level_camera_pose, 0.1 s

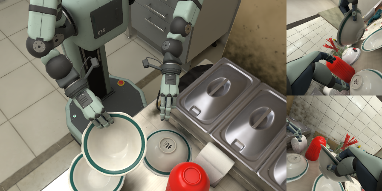R -94 659 378, 43 90 -11, 44 -31 -84, 0, tips 14 33 104, 17 43 106, 4 40 103, -10 38 102. L 73 709 444, -3 86 -51, 6 51 86, 72, tips 12 3 105, 20 -82 106, 6 -82 106, -8 -34 55. Camera 884, 1 82 58, 100 -1 0
R477665345543590489544469416000t500500500i500500500m500500500r500500500 L518677361497586449506551586072t500500500i500500500m500500500r500500500

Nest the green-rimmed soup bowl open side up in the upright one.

R471669342547586478547455424000t499527485i499480490m499497499r501497499 L519682357498593463507537593072r500500499
